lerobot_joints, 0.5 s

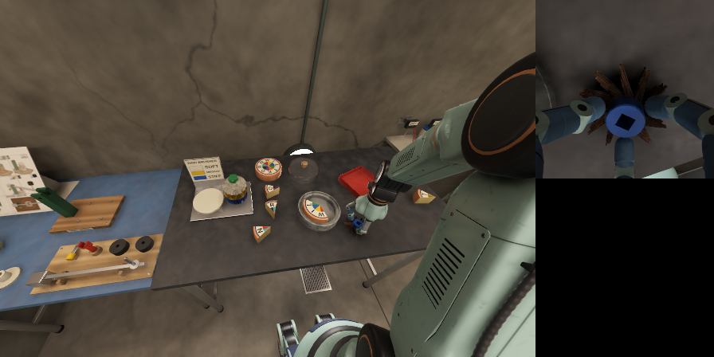R joints 28 15 125 7 33 115, 325 -182 34, 0 0 -100, -85 -53 0, 38, tips 0 -27 146, 25 14 146, -23 13 147. Torso joints 279. Base. Camera 51 198 628, 67 -10 -73, -15 -99 0
{"j1.pos": 28.3, "j2.pos": 15.5, "j3.pos": 125.4, "j4.pos": 6.7, "j5.pos": 32.6, "j6.pos": 114.5, "grip.pos": 27, "thumb_x.pos": 0.0, "thumb_y.pos": -27.2, "thumb_z.pos": 146.3, "index_x.pos": 24.5, "index_y.pos": 13.8, "index_z.pos": 146.0, "middle_x.pos": -22.7, "middle_y.pos": 12.9, "middle_z.pos": 146.6, "t1.pos": 278.7, "forward.pos": 0.0, "left.pos": 0.0, "turn_left.pos": 0.0}

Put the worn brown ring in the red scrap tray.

{"j1.pos": 28.3, "j2.pos": 15.5, "j3.pos": 125.4, "j4.pos": 6.8, "j5.pos": 32.4, "j6.pos": 114.5, "grip.pos": 11, "thumb_x.pos": 0.0, "thumb_y.pos": -18.4, "thumb_z.pos": 144.9, "index_x.pos": 18.2, "index_y.pos": 10.4, "index_z.pos": 144.1, "middle_x.pos": -12.9, "middle_y.pos": 7.1, "middle_z.pos": 144.3, "t1.pos": 278.7, "forward.pos": -0.1, "left.pos": -0.1, "turn_left.pos": 0.0}
